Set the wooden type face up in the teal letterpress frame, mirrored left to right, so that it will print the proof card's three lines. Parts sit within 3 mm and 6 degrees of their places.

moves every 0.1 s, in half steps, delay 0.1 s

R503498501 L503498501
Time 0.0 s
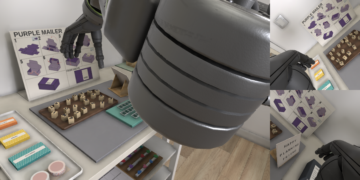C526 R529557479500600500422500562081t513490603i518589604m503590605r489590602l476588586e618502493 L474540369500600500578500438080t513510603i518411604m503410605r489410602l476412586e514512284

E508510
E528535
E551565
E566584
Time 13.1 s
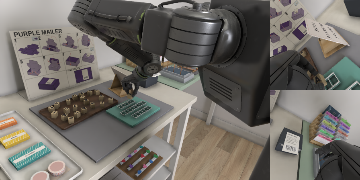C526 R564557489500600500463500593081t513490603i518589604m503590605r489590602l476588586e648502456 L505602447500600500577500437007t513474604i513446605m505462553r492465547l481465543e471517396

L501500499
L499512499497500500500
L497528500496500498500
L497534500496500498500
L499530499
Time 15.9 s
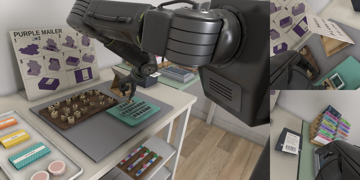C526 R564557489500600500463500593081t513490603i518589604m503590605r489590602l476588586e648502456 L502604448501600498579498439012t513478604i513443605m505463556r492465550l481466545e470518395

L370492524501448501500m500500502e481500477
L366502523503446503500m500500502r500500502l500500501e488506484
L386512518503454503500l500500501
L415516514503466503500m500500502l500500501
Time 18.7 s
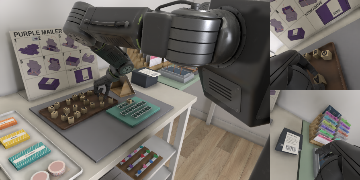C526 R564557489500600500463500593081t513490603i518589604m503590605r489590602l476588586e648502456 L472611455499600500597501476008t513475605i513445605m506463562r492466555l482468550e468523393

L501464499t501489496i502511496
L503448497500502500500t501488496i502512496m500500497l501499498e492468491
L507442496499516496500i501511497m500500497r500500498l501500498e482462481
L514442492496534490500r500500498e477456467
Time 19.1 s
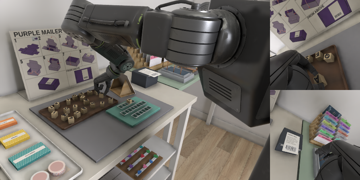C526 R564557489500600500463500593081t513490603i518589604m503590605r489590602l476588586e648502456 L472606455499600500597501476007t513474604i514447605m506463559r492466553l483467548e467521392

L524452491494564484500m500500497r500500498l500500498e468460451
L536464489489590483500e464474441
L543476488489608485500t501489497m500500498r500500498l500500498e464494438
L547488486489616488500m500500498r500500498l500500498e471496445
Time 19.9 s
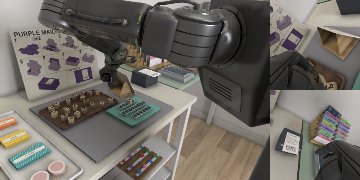C526 R564557489500600500463500593081t513490603i518589604m503590605r489590602l476588586e648502456 L483597451505599485538484409007t513474604i513446605m506463554r492467549l482467544e458515377

L553498487496620498500e500506500
L552498485497620500500e503512506
L553498484499620499500r500499499l500499500
L553500484500620497500
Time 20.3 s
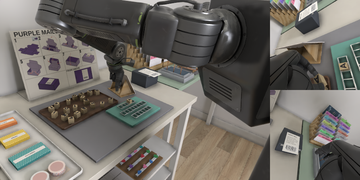C526 R564557489500600500463500593081t513490603i518589604m503590605r489590602l476588586e648502456 L491597449494598481474480405007t513474604i513446605m506462553r491466548l482466543e458515376

L553498484503620494500
L552500482503620494500
L552498482505622493500
L553498481505622490500e524534543
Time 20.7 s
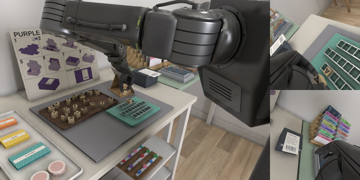C526 R564557489500600500463500593081t513490603i518589604m503590605r489590602l476588586e648502456 L499597447485598488422481441007t513474604i513446605m506462553r492465547l482465543e459519378

L550498481503622486500e528528548
L549500482501620483500e537524561
L549506485498620483500e547526568
L547516484495616480500e555522574
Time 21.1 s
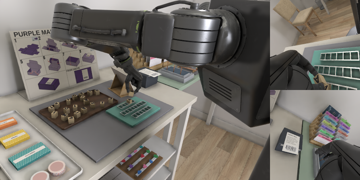C526 R564557489500600500463500593081t513490603i518589604m503590605r489590602l476588586e648502456 L506597445486599499401486494007t513474604i513446605m506462553r492465547l482465543e462524384

L540528487494598481500e558518572
L532534490492574483500e554514562
L519528494495546488500e539510543
hold
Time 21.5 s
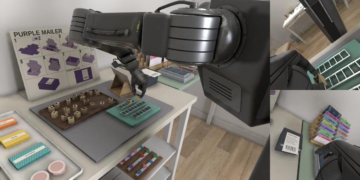C526 R564557489500600500463500593081t513490603i518589604m503590605r489590602l476588586e648502456 L514601443498600501417498555007t513474604i513446605m506462553r492465547l482465543e471527395

hold
hold
hold
hold
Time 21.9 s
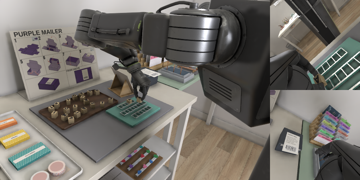C526 R564557489500600500463500593081t513490603i518589604m503590605r489590602l476588586e648502456 L515603442501600500423501564007t513474604i513446605m506462553r492465547l482465543e473527398

L497502500
L494504500e505498506
L496514498499500499500e511498512
L497522497e514500515
L500526497e512508510
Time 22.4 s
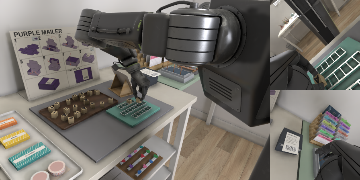C526 R564557489500600500463500593081t513490603i518589604m503590605r489590602l476588586e648502456 L514604442501600500423501564007t513474604i513446605m506462553r492465547l482465543e474527398

L499524499
L500520497
L500516497
L501510499
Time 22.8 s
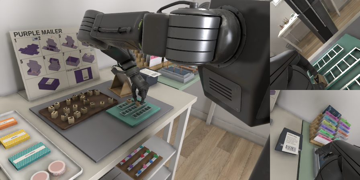C526 R564557489500600500463500593081t513490603i518589604m503590605r489590602l476588586e648502456 L514608442501600499423502564007t513474604i513446605m506462553r492465547l482465543e475528400

hold
hold
hold
L500500497t500492498i501509497r500499500
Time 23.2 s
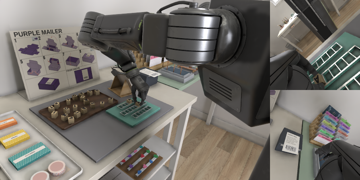C526 R564557489500600500463500593081t513490603i518589604m503590605r489590602l476588586e648502456 L514609442501600499423501564007t513474604i513446605m506462553r492465547l482465543e475529400

Lt500497499i500503499
Lt500501500i500499500r500501500
L500498497t500501500i500499500r500501500
Lt500502500i500498500
L501492499t500502500i500498500
L501480499
L499466499501498501500t500502500m500501503r500500502l500500501
L487462498503484506500i500499500m500500505r500501503l501502503
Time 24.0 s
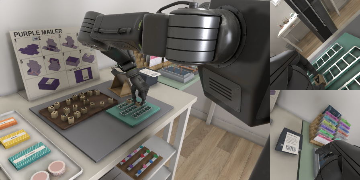C526 R564557489500600500463500593081t513490603i518589604m503590605r489590602l476588586e648502456 L514608442501600499423501564012t512477604i513443605m506462553r492465548l482465543e475529400

L473464500507466510500m500500505l500502504
L453474502508438514500t500501500m500500503r500501505l500501503e456462456
L432480506509414519500m499500502
L419488507506398519500m499500502l501500501
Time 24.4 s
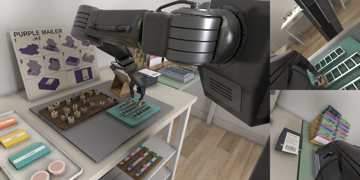C526 R564557489500600500463500593081t513490603i518589604m503590605r489590602l476588586e648502456 L512603443498600501417497555013t512478604i513442605m506462558r492466551l482467546e470524395

L415494508505390517500r500500502l500500501
Re496502501 L413496509502388514500m500500502l500500501e461472440
L412498511500388511500l500500501e467480443
L410498512497388508500l500500501e472488449
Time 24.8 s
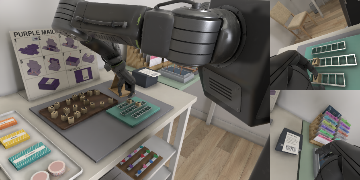C526 R564557489500600500463500593081t513490603i518589604m503590605r489590602l476588586e648502456 L499602444486599500401486503014t512479604i513442605m505463560r492467554l482467548e462519384

L410498512497388506500m500500501l500500501e475496449
L410498512498388504500e477502451
L409498510500386503500l501500501e481502455
L409498510501386501500m500500501e482506457
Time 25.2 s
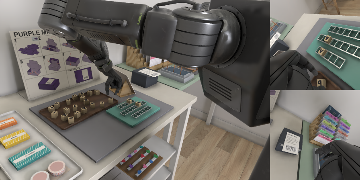C526 R564557489500600500463500593081t513490603i518589604m503590605r489590602l476588586e648502456 L484602446485598489418481445014t512479604i513442605m505463561r492467555l482467549e458517376

Re496502501 L409498510504386499500e486510461
L409498510507388499500e487504468
Re499502501 L408496509510388499500e491508473
L409498508511388500500e495512477
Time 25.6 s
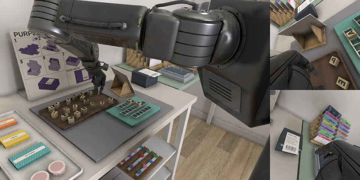C526 R564557489500600500463500593081t513490603i518589604m503590605r489590602l476588586e648502456 L468602448495598482473482405014t512479604i513442605m505463562r492467555l482467550e455518369

L409498508514386503500
L409502508517386506500
L412506508521390511500
L428512507519408512500
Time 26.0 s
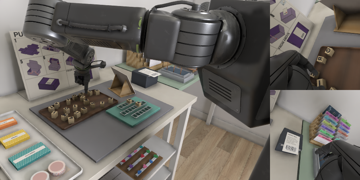C526 R564557489500600500463500593081t513490603i518589604m503590605r489590602l476588586e648503456 L453602449505599488534488407014t512479604i513442605m505463562r492467555l482467550e454520366

L445516505518430513500
L467514503511456512500
hold
hold
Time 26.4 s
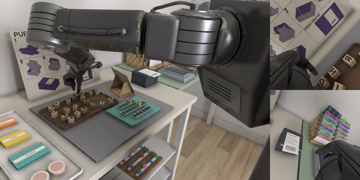C526 R564557489500600500463500593081t513490603i518589604m503590605r489590602l476588586e648503456 L443604451502600499570498429014t512479604i513442605m505463562r492467555l482467550e455524367

hold
hold
hold
hold
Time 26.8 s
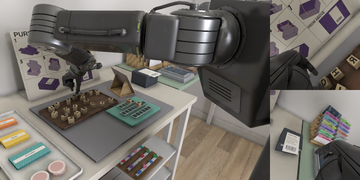C526 R564557489500600500463500593081t513490603i518589604m503590605r489590602l476588586e648503456 L442605451500600500573500432014t512479604i513442605m505463562r492467555l482467550e455525368

hold
L504498499
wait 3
L501512499500502500500
L501526499500504500500
L501532499
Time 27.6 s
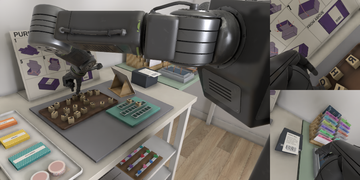C526 R564557489500600500463500593081t513490603i518589604m503590605r489590602l476588586e648503456 L442606451500600500573500432014t512479604i513442605m505463562r492467555l482467550e455525368

L501530499
L501520499500502500500
hold
hold
